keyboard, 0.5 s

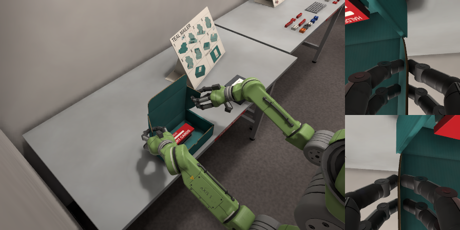R 82 740 777, -79 50 34, -39 2 -92, 0, tips 19 -10 145, 18 4 145, -18 6 146, -18 -8 146. L -97 740 587, -39 50 77, -89 -2 -45, 0, tips 19 10 146, 18 -4 146, -18 -8 145, -18 6 145. Base. Camera 893, -2 73 68, 100 2 0

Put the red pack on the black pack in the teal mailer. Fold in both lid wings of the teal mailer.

R> d5 f15 s25 i7 e20 j13 L> d25 f15 s4 i13 q20 j8
